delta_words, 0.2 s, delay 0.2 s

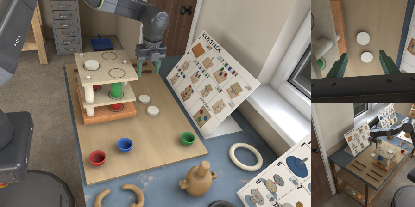R 40 556 817, 0 100 0, 91 1 41, 66. Base. Camera 724, 8 66 75, 99 -13 0

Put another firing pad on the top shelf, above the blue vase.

R down 93 tipaway 0 B500500500
